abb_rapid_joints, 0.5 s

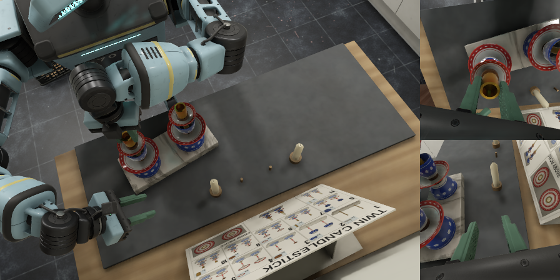R joints 118 29 -81 68 -51 73 -67, 612 -61 131, -13 75 -65, 98 17 0, 39. L joints 134 5 -75 85 -79 106 -115, 459 -39 215, 1 0 -100, 33 94 0, 28. Torso joints 339. Base. Camera 886 70 916, -43 9 -90, 37 92 -8
T_ROB_R: MoveAbsJ [118.3,28.6,-80.9,67.6,-50.9,72.5,-66.5], vmax, fine, tool0;
T_ROB_R: g_MoveTo 38.6;
T_ROB_L: MoveAbsJ [134.2,4.6,-75.1,85.5,-78.6,106.3,-115.2], vmax, fine, tool0;
T_ROB_L: g_MoveTo 28.3;
Set_torso [338.8];
Set_base [0.0,0.0,0.0];

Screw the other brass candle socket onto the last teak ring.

T_ROB_R: MoveAbsJ [118.4,28.6,-80.9,67.7,-51.0,72.5,-66.4], vmax, fine, tool0;
T_ROB_L: MoveAbsJ [131.8,4.2,-72.5,85.9,-80.9,108.5,-157.9], vmax, fine, tool0;
T_ROB_L: g_MoveTo 41.3;
Set_base [-0.1,0.0,0.0];
